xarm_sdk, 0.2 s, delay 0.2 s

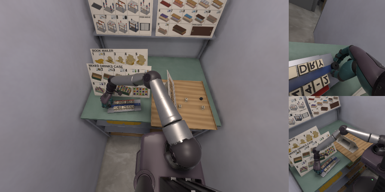R 411 477 45, -2 2 -100, -77 64 3, 27, tips 15 26 124, 23 68 125, 6 68 125, -10 40 66, -21 39 59. Base. Head 3 57. Camera 13 160 841, 54 2 -84, 5 -100 0
arm.set_servo_cartesian([411.2, 477.3, 45.3, 178.3, 0.0, -129.5])
arm.set_gripper_position(238)
arm.move_thumb(15.3, 26.0, 124.0)
arm.move_index(23.4, 67.9, 125.4)
arm.move_middle(6.0, 67.8, 125.5)
arm.move_ring(-10.0, 40.0, 65.8)
arm.move_little(-21.1, 39.4, 59.2)
base.move(0.0, 0.0, 0.0)
head.move(2.8, 57.3)

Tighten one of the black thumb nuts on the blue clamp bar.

arm.set_servo_cartesian([411.4, 478.5, 45.3, 177.9, -0.1, -133.8])
arm.set_gripper_position(61)
arm.move_thumb(16.5, 40.7, 121.5)
arm.move_index(22.5, 60.2, 123.7)
arm.move_middle(6.0, 60.6, 123.0)
arm.move_ring(-10.1, 40.2, 65.4)
arm.move_little(-21.5, 39.4, 58.5)
base.move(-0.1, 0.2, 0.0)
